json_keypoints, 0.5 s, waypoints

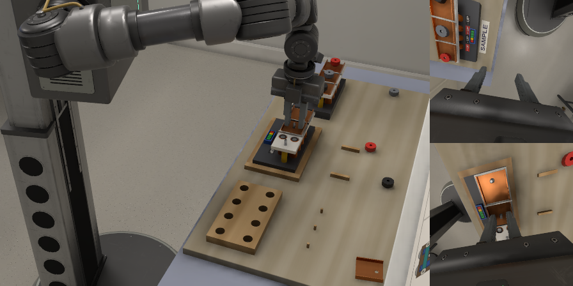R 514 -2 108, 0 0 -100, 98 -22 0, 22. L 441 326 190, 0 0 -100, -97 23 0, 63. Base. Camera 526 -1225 949, -13 79 -60, 99 16 -1
{"right": {"points": [514.0, -1.1, 228.4, 493.2, 3.0, 108.4, 534.3, -6.2, 108.4]}, "left": {"points": [441.6, 325.9, 309.7, 400.7, 335.4, 189.9, 481.3, 316.5, 189.5]}, "base": [0.0, 0.0, 0.000]}

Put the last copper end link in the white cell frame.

{"right": {"points": [546.4, -76.8, 238.4, 509.6, -56.5, 118.4, 582.8, -98.3, 118.4]}, "left": {"points": [442.6, 326.0, 309.4, 401.2, 335.4, 189.8, 481.9, 316.8, 189.1]}}
